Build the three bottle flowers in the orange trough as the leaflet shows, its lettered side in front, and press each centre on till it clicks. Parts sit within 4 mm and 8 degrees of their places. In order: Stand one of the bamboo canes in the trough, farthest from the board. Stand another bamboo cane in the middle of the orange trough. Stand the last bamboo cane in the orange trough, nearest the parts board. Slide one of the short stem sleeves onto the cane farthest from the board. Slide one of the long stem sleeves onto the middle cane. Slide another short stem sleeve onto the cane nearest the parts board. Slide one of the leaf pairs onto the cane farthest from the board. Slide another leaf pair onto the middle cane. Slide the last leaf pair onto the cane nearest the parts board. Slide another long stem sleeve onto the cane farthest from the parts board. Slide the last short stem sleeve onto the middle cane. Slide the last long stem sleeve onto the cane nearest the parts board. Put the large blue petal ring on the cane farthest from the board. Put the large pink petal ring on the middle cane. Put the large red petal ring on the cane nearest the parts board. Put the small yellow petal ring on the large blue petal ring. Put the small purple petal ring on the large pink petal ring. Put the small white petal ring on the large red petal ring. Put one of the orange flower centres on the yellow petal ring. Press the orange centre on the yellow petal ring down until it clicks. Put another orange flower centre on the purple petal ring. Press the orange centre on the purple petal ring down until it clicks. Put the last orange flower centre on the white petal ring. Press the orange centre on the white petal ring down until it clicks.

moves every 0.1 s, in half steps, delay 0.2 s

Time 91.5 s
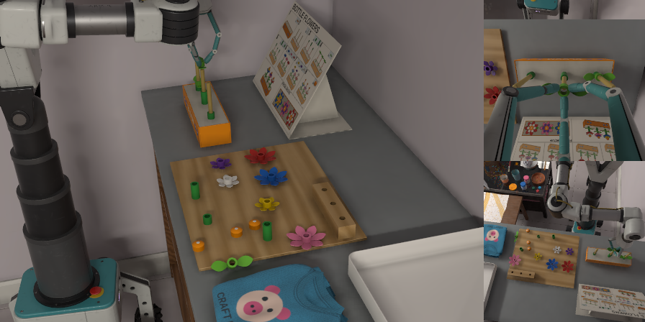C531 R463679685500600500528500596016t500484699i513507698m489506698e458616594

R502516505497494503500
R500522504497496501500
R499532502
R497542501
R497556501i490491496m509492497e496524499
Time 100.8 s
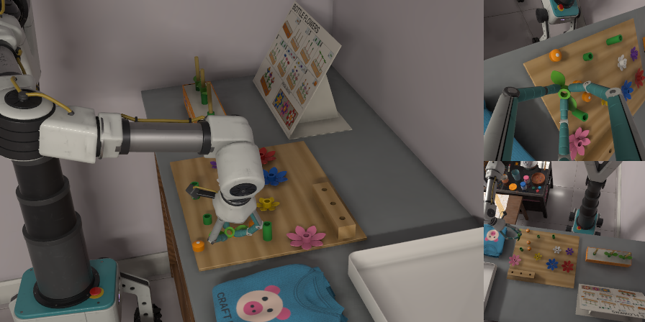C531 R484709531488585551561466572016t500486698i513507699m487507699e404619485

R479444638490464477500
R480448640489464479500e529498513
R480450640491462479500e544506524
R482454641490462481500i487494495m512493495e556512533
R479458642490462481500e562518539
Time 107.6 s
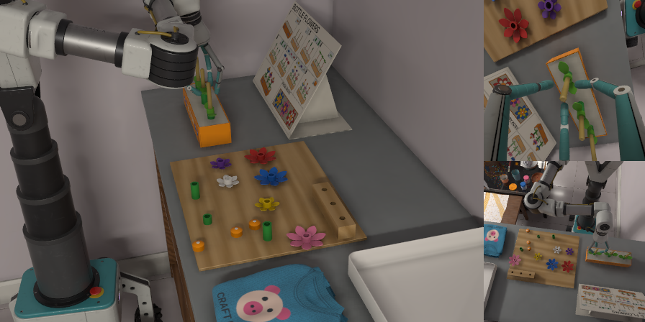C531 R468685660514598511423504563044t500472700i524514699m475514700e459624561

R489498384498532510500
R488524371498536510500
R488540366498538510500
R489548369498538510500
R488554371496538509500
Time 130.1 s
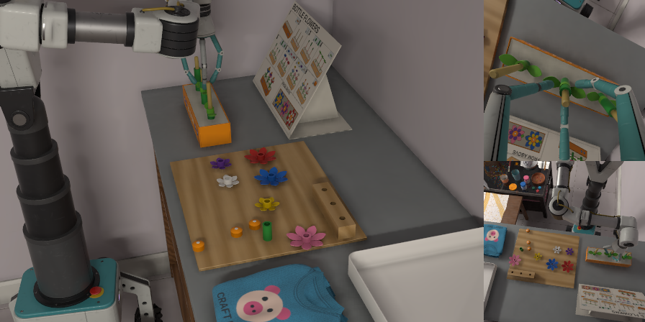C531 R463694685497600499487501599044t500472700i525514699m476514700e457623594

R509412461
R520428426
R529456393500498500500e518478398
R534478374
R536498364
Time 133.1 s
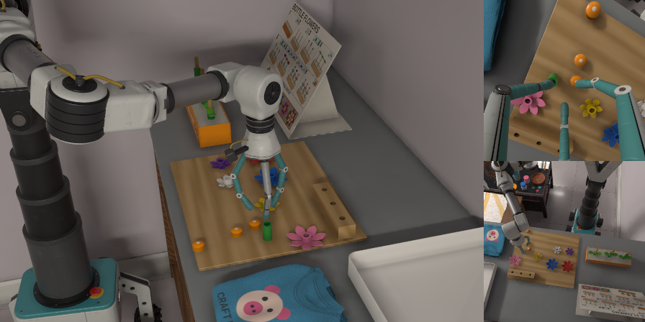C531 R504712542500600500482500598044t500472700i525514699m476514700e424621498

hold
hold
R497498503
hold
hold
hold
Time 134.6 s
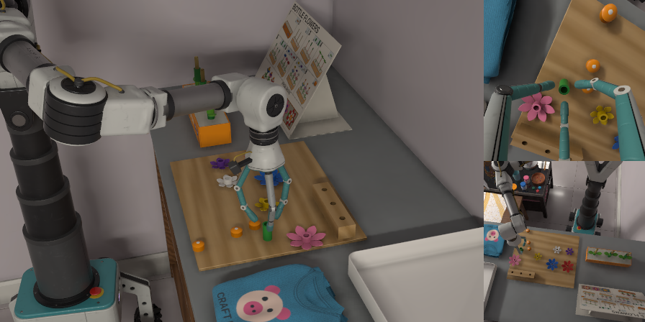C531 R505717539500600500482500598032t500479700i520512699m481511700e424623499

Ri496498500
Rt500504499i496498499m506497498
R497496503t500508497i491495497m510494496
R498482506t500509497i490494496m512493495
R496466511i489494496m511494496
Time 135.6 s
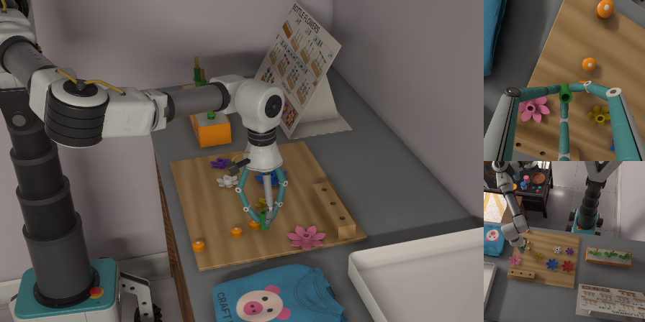C531 R503713544500600500482500598015t500487699i513508699m488507699e425622499

R462438618m509496497
R461442622
R461444622
R460448624
R460450624
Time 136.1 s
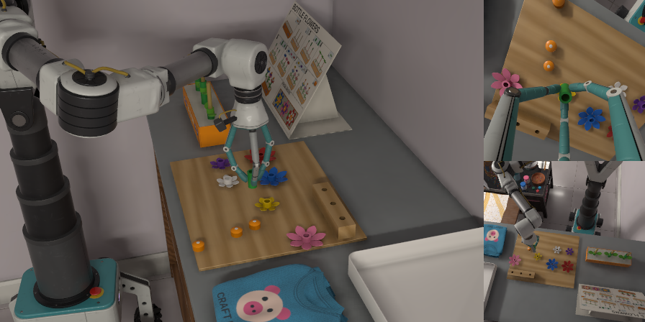C531 R495699570501600500482500598015t500487699i513508699m488507699e431620504

R460452626e549494556
R460454626e550494560
R460456626e551492567
R459456628e551492573
R459458628
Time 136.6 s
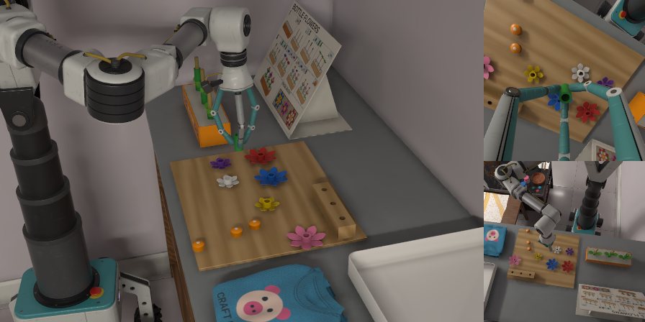C531 R488690593501600500482500598015t500487699i513508699m488507699e442619517

R459458628
R459460628
R459462628
R459462628
R459464628
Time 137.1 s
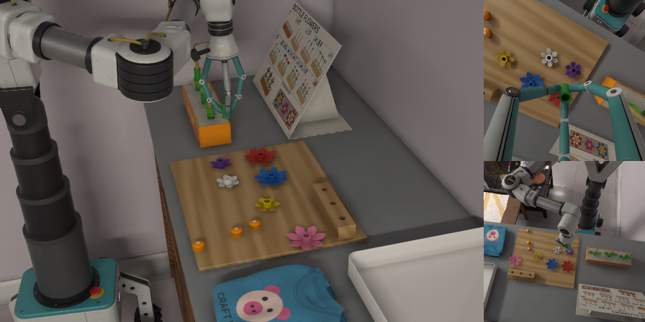C531 R481682620500600500482500598015t500487699i513508699m488507699e453617536

R459464628e531482607
R459466628e526480609
R462470618e520480604
R465476607
R472484583
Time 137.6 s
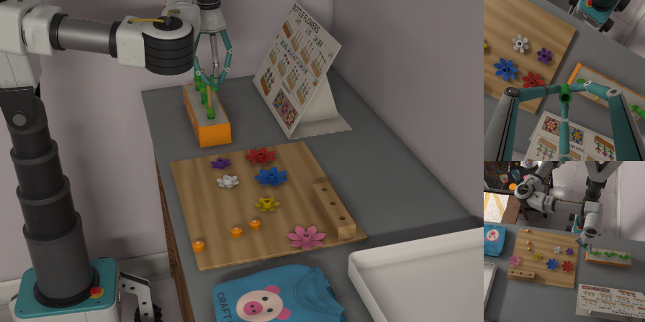C531 R473675646500600500482500598015t500487699i513508699m488507699e460614559

R479490560
R486496535
hold
hold
R497498501
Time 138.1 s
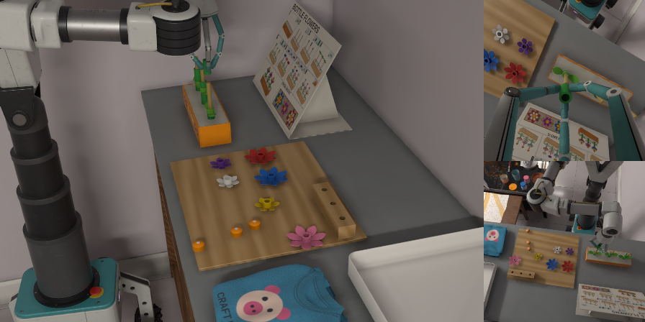C531 R469673661500600500482500598015t500487699i513508699m488507699e461613571

hold
hold
R498512499502500501500
R499526497
R499534497
R498532499
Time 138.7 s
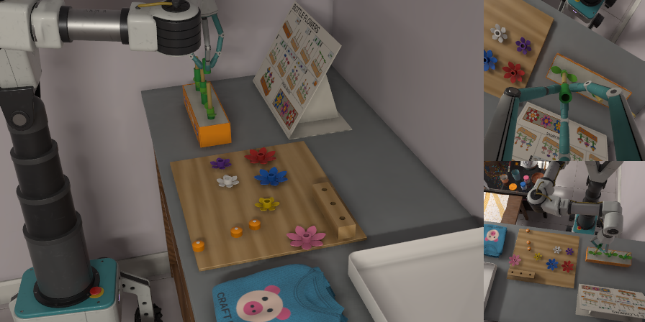C531 R469674661500600501482499598015t500487699i513508699m488507699e461614570

R499526502
R497526503
R497536503
R497548501
R499564502
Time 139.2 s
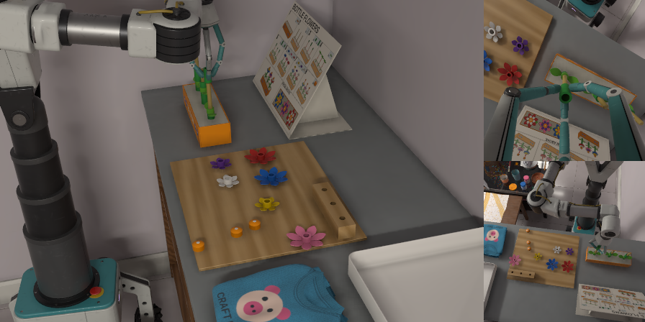C531 R469680661500600501482499598015t500487699i513508699m488507699e460618569

R499574502
R497574501
R497566501i490495496m508496497
R497546501
R497528501
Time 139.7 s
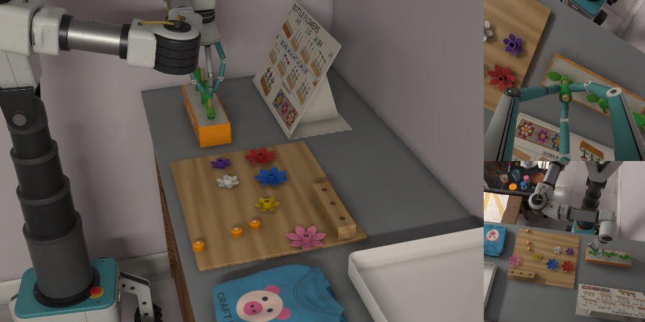C531 R469695661499600501482499598015t500487699i513508699m488507699e459626569

hold
hold
R497500501
hold
hold
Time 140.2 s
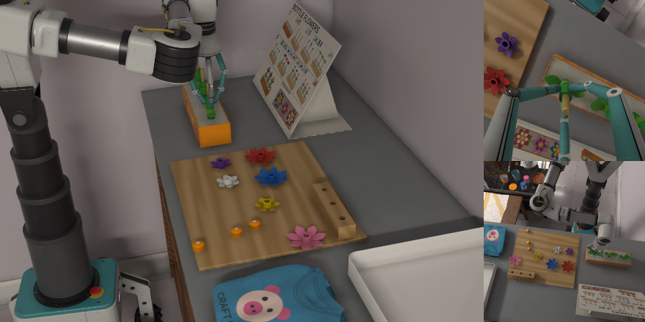C531 R469699660500600501482499598015t500487699i513508699m488507699e458628569

hold
Rt500503499i495497498m504498499
Rt500499500i500500501m501500500
Ri501500500m499500500
Rt500498500i501501500m499501500
Rt500498500i502501500m498501500
Rt500497500i502501500m498502500
Rt500491500i507504500m492504500
Rt500489500i508505500m491505500
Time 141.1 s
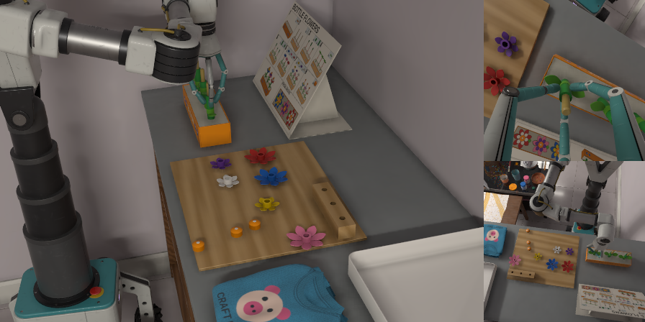C531 R469699660500600501482499598022t500484699i516509699m485509700e458628569

Ri506503500
hold
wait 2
R499496502
R499492502
R497484501
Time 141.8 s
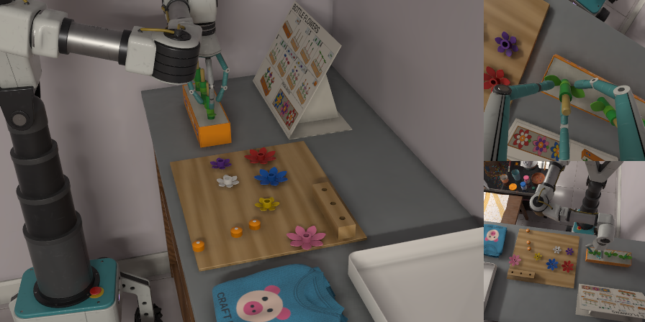C531 R469699660500600501482499598042t500473699i524513699m476514700e458628569

R497470503
R497448503
R497422501e509456499
R503410493e509448493
R512414479e508450480
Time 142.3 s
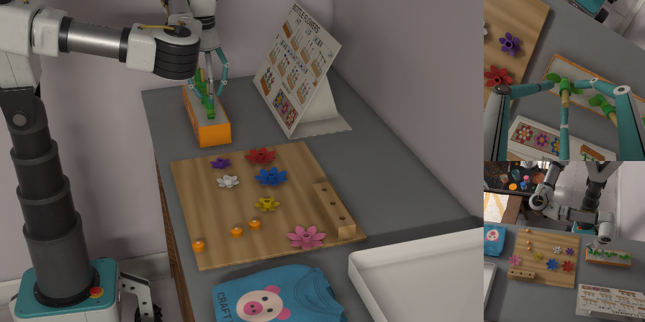C531 R469692661500600501482499598042t500473699i524513699m476514700e459624569

R528438455
R547474430499502502500
R559506409
R567532399
R568546398498502499500
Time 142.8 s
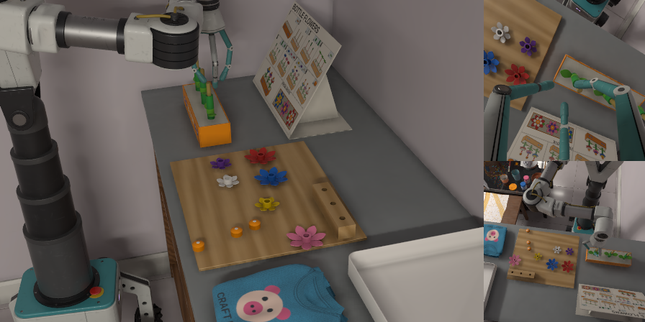C531 R477682648499600501483499598042t500473699i524513699m476514700e460618560

R565556399498504499500
R564560401
R564564402e476520430
R563568404499502497500e475518437
R560570405499502497500
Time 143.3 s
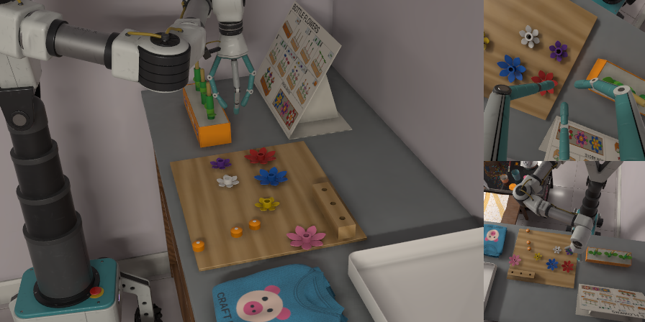C531 R490693629499600501484499599042t500473699i524513699m476514700e455623544

R560574407
R559576409499502497500
R558574413
R550572421499504497500
R540562436
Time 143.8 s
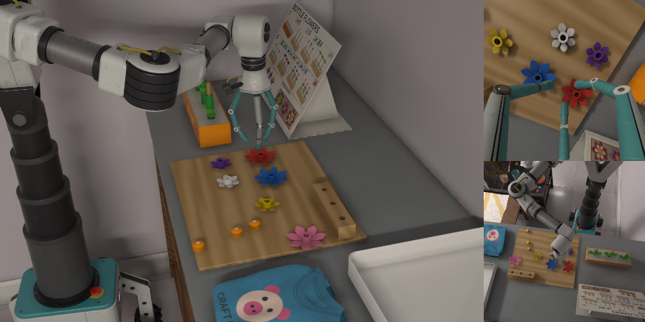C531 R503709609500600500486500599042t500473699i524513699m476514700e450627534

R528550455
R517532472
hold
hold
R497498501500500500500
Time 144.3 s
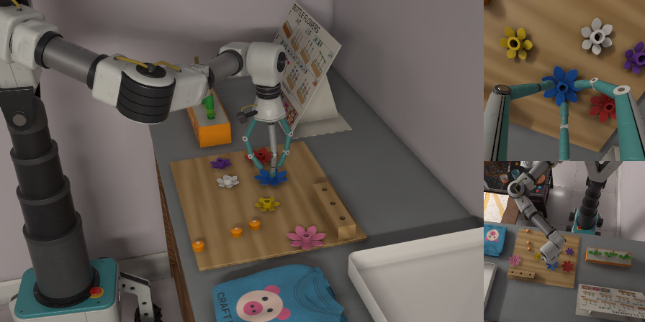C531 R509719599500600500487500599042t500473699i524513699m476514700e448631532

R497498501
hold
R499500502t500502500i498499500m502498500
R497512501t500507500i493496500m507496500
R497524501t500511500i490495500m511494500
R497526501t500510500i491495500m509495500
R497516501t500503499i495497498m505497498
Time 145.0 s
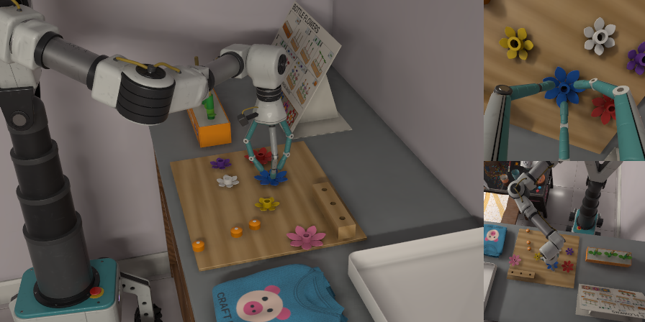C531 R509721599500600500487500599027t500480699i517510699m483510700e448632532

R497506503t500499500i499499500m502499500
R497502501t500503499i496498499m505497498
Rt500508499i491495498m510494497
R497496501t500508498i491495497
R497484503t500506498i491495497m510494497
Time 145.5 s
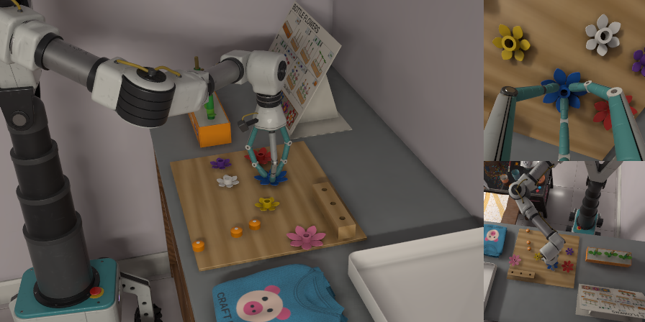C531 R509723599500600500487500599018t500484699i513507699m487507699e448633532

R496464505t500507498i490495497m511494496e504480495
R492434514
R485410528
R475396548i489495496m511493496
R465394568m512493496
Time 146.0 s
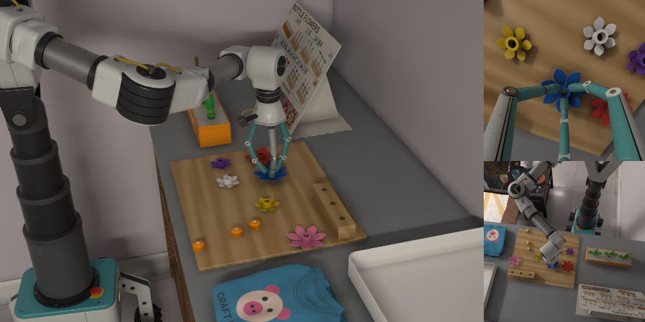C531 R508715601500600500487500599016t500485699i513507699m488507699e449629531

R458398585
R454406596t500508498e528464545
R449416603m513493495
R448424606t500508497i488494495
R444432611
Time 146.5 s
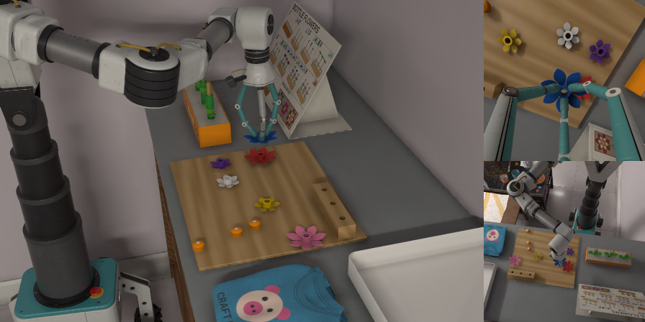C531 R501697615501600500487500599016t500485699i513507699m488507699e453622538

R442436615t500508497m513492495
R442442617i487494496m514492495
R441448619t500509497e521476590
R441454619
R439456622
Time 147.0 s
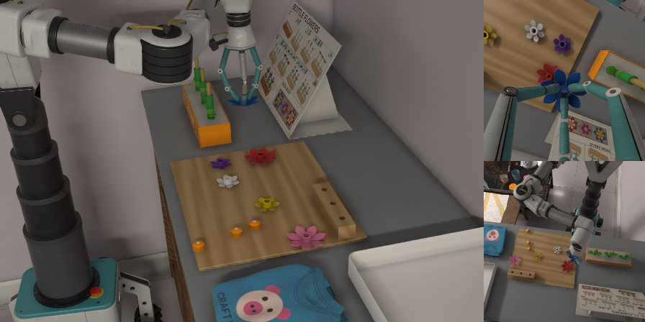C531 R489682641500600500487500599016t500485698i512507699m488507699e459617555

R439462622
R439466624
R439472624
R436478625
R436484625e486486613
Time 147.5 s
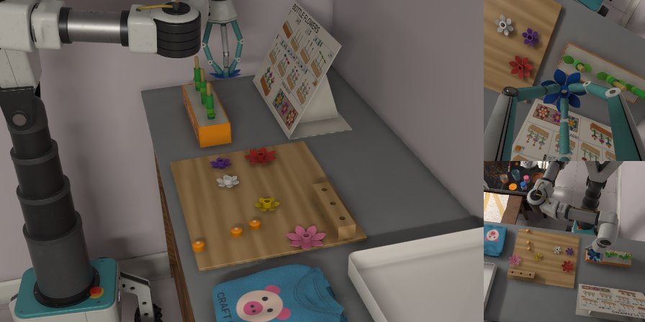C531 R479675664500600500487500599016t500486698i512507699m488508699e461613577

R436490625e480486612
R438498626
R439504624
R442514617t500508498i486494495m515492494
R447522604
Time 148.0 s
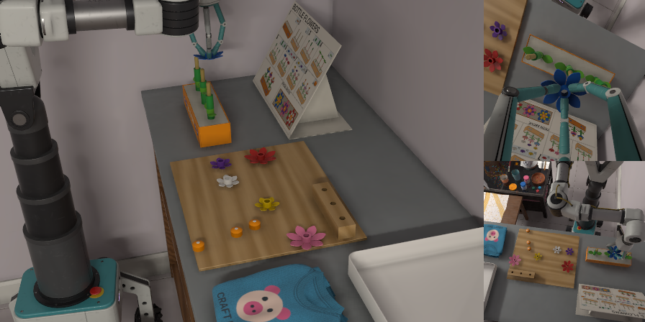C531 R466673690500600500487500599016t500486698i512507699m488508699e456611602

R458526580
R471522557
R483514532
hold
hold
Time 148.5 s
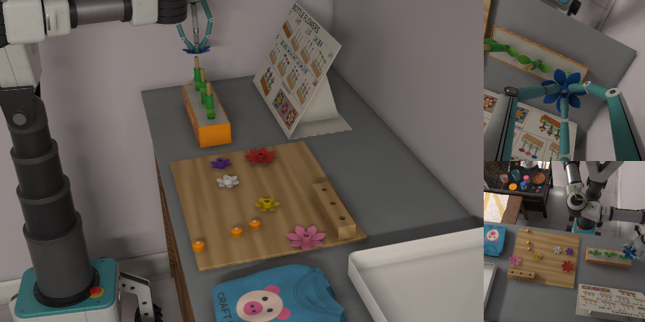C531 R458678708500600499487501599016t500485698i512507699m488508699e450613618

hold
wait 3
R499498497
hold
hold
hold
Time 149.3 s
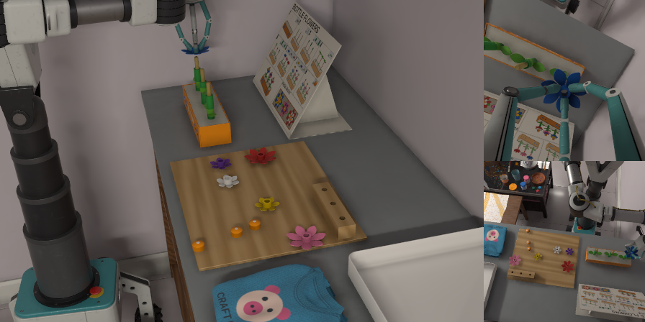C531 R457678709500600500487500599016t500485698i512507699m488508699e450613618

hold
R496508499502502501500
R494516498504504500500
R494522498
R496522499
R498528499i485495494
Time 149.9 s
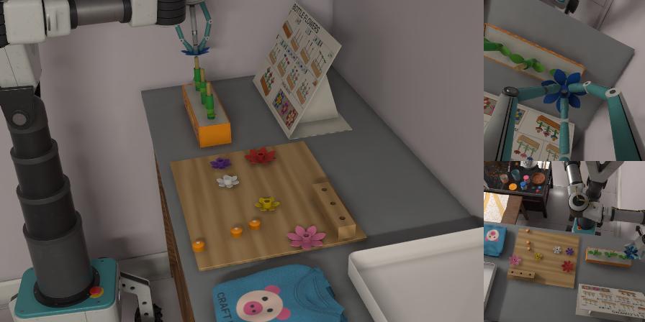C531 R457680709500600501488499599016t500485698i512507699m488508699e450615616

R497536501
R497544501
R497544501e497518497
R497534501
R497520501
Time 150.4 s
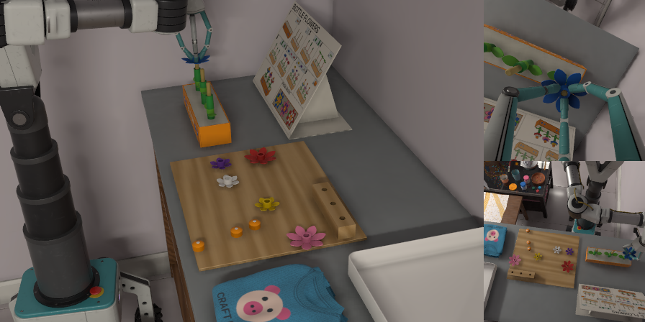C531 R457688709500600502489498599016t500485698i512508699m487507699e450619616

R498508499i487494495m515493494
hold
hold
R498500499t500506498i490496496m511495496
Rt500502500i496499499m504498499
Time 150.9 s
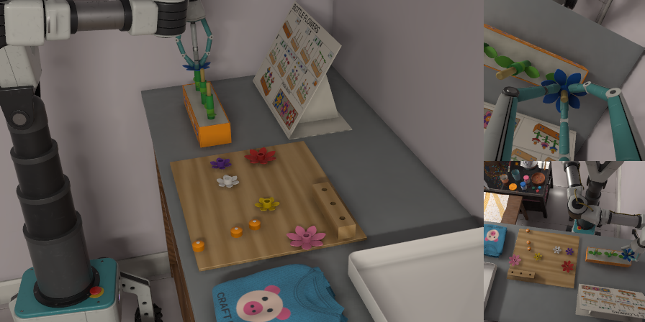C531 R457691709500600502489498599016t500485698i512507699m487507699e450620616

Rt500499500i500501500m499500500
R497496501t500498500i501501500m499500500
R497492501t500498500i501501500m499501500
R497486501t500497500i502501500m498501500
R498474499t500494500i505503500m494503500
R499458497t500491500i509504500m491505500
R503436486t500493501m493504500
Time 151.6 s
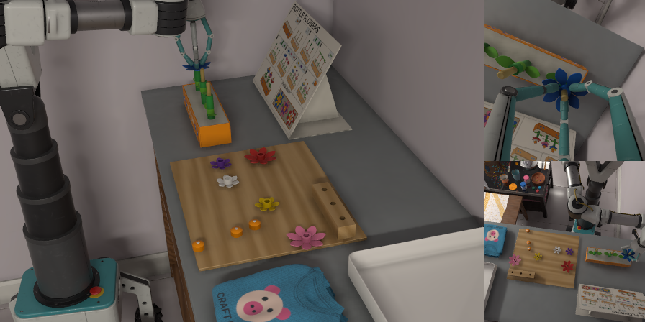C531 R457689709500600502489498599029t500479699i517511699m482510699e450619616

R512420470t500496501
R525424437500498500500
R537440405
R546462381500496500500i501501501e543486390
R550480371499496502500e538492380
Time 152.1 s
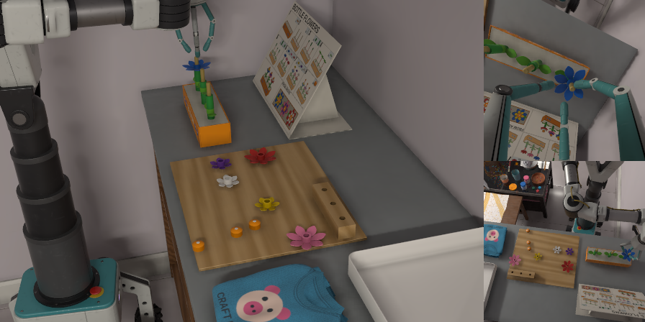C531 R460676701501600502488498599041t500473700i523513699m476513699e454613607

R550494367497496501500
R549504369497496501500
R551512370
R550518371497496501500
R550520371498496499500
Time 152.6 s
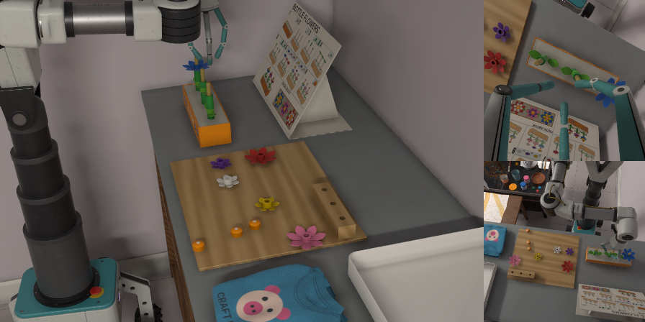C531 R471675673500600502485498599042t500473700i524514700m476513699e460613581

R549522373498496499500
R549524373498496499500
R549528373e485508391
R549530375497496501500
R549532375
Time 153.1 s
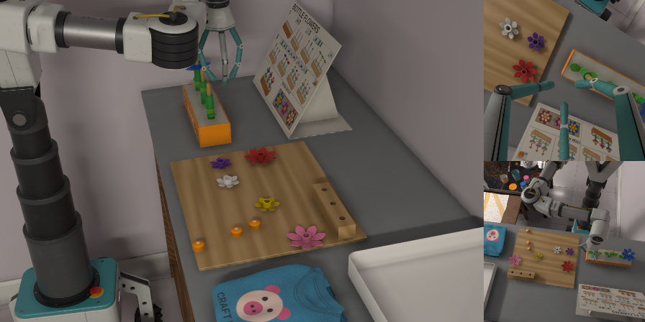C531 R482680646500600502483498598042t500473700i524514700m476513699e459617556

R549532375500496500500
R549534375498496499500
R549534375498496499500
R551536376498496499500
R551536376e462504421
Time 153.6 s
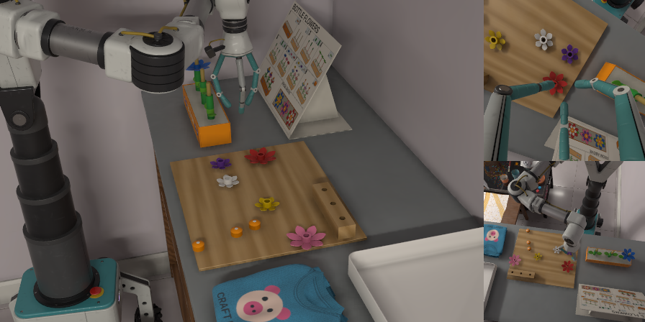C531 R493688617500600501480499598042t500473700i524514700m476513699e453619536

R549538375498496499500e462502427
R548538377
R548540377498496499500
R548540377
R548542377498496499500
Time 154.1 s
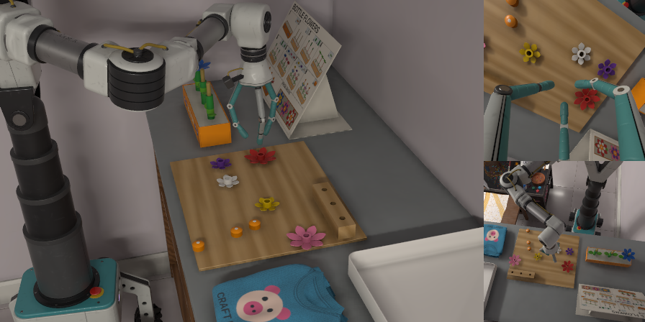C531 R503696593500600501478499597042t500473700i524514700m476513699e445620521

R548542377
R548542377499496497500
R548544377499496497500e479504472
R547546379
R549546380498496499500
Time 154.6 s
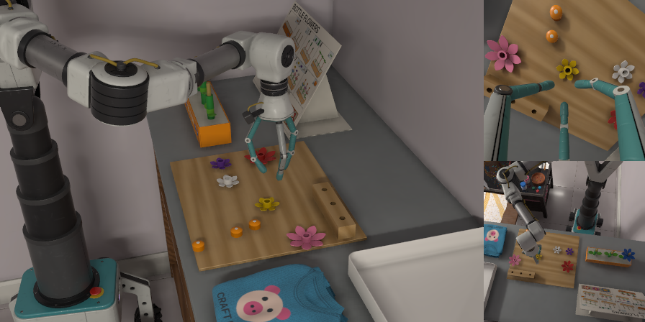C531 R513705567500600501475499597042t500473700i524514700m476513699e439622513

R548548381
R544546388498496499500
R537544399
R529534421
R520526443499498497500
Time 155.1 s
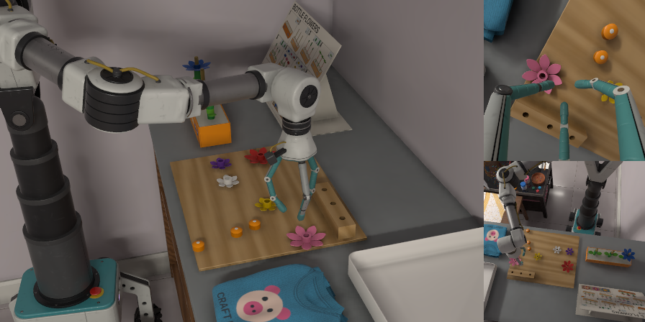C531 R523715543499600500472500596042t500473700i524514700m476513699e437625512

R512514470
hold
hold
hold
hold
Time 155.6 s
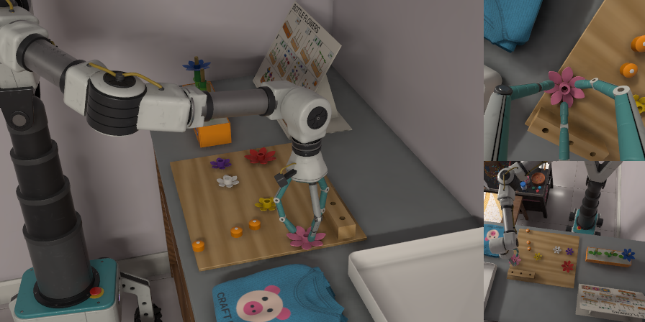C531 R526719535500600500472500596042t500473700i524514700m476513699e438626513

hold
hold
R497494503
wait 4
R497510503t500506500i494497500m505497500
R497524503t500511500i490494500m510495500
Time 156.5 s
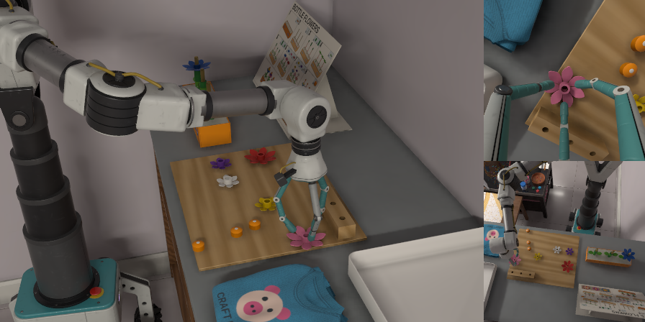C531 R526719535500600500472500596041t500473700i524514700m477513699e438626513

R497526503t500511500i489494500m510494500
R497518503t500504499i494496498m505497499
Rt500502500i498499500m501499500
Rt500503499i497498499m503499499
Rt500507498i491495497m508496497
